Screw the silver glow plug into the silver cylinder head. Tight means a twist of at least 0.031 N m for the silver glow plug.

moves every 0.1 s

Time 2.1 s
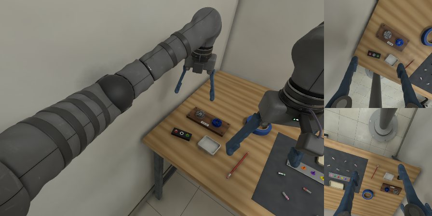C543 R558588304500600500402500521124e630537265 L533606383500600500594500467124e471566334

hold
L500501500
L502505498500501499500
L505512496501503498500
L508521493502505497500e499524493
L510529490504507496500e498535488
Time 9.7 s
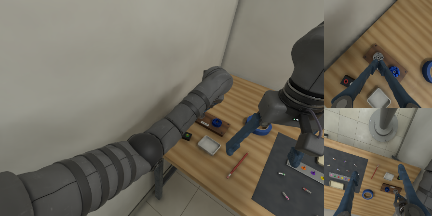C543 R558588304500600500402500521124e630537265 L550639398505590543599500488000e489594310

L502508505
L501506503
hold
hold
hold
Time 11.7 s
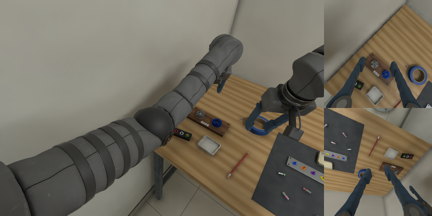C543 R578603341502595532401498515037e634547261 L553614406505590544599500489080e495577317

R536525567520496498477e503514495 L500492502
R536525567520497498500
R536525567520497498485
R536525568520497498500e495524503
R535525567519496498500e492519507
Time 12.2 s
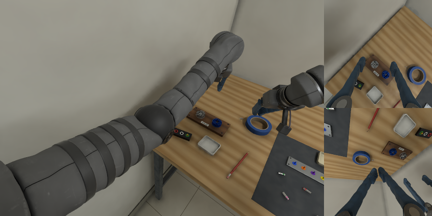C543 R593613370503583556400497509003e633555260 L553613406505590544599500489080e496576318

R535525567519496498500e489520510
R535524566520497498500
R534523563519497498500
R531522559518498498500e478524518
R527518550515498498500e478518519
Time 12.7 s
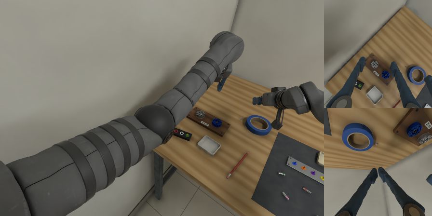C543 R608623396502566575400499504003e626564267 L553613406505590544599500489080e496576318

R521514540513498498500e479512518
R514508525e486508512
Re493504506
hold
hold
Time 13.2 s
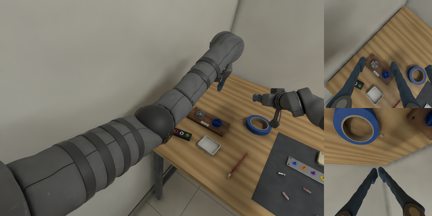C543 R612626404502559581400500502003e621567272 L553613406505590544599500489080e496576318

hold
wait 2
R498500501501501503500
R495500502501502507500
R490499503501504512500e498501501
R485498504501506517500e497501502
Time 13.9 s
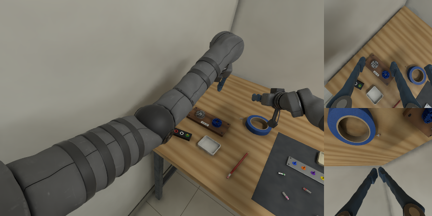C543 R611626405500558581400493504003e621567272 L553613406505590544599500489080e496576318

R481497505501508523500e497501503
R477495506502510528500e496503503
R474493508502512534500e495504503
R470490509501514540500e494505503
R469487511501516545500e493506504
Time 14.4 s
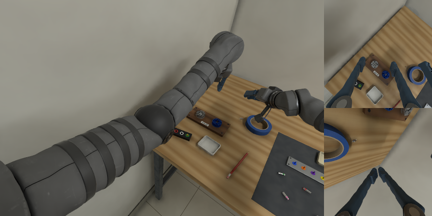C543 R601624408488553584414452518003e619569273 L553613406505590544599500489080e496576318

R470484512500518550500e493507504
R471481513500520555500e492507504
R472477514499521559500e492508504
R476474515498522563500e491509504
R482473516497523567500e490510504
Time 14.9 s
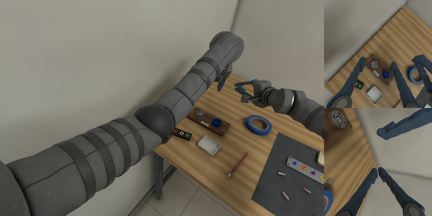C543 R589615414476538589483408535003e615571275 L553613406505590544599500489080e496576318

R487472517496524571500e489510504
R493473517496524574500e489510504
R501475516496525577500
R509480515495526579500
R516485514495526580500
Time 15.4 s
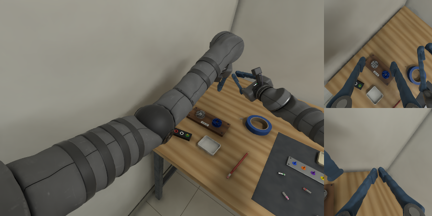C543 R587604421480517597583451526003e610575277 L553613406505590544599500489080e496576318

R521492512495526581500e487510504
R525501509496527582500e487511504
R529508506496527581500e487510504
R530516503497528580500e487510504
R531525499497529578500e487509503
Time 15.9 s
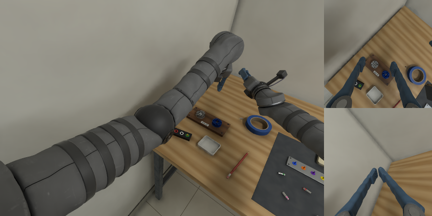C543 R597604425504512599577563490003e605580279 L553613406505590544599500489080e496576318

R529530496498530576500e487508504
R526535493498530573500e488507503
R523539490498530569500e489506503
R518541487499530566500e490506503
R514542485499531562500e490505503
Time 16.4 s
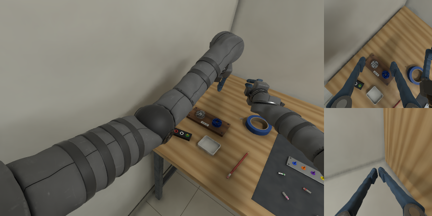C543 R608619422525530592474594477003e600583280 L553613406505590544599500489080e496576318

R510542483498531557500e491504503
R504541483498529553500e492503503
R500538482498528548500e493503502
R498535482498526543500e494502502
R494531484497524538500e494502502
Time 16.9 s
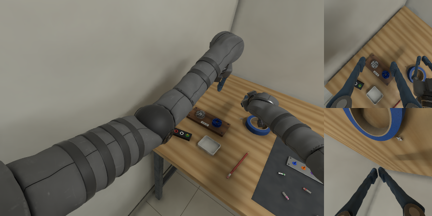C543 R610636414530553579411546503003e597585281 L553613406505590544599500489080e496576318

R493527485497522534500e494501502
R492524487497519529500e495501502
R492520488497516524500e496501501
R493516490498513518500e497501501
R494511493498510514500
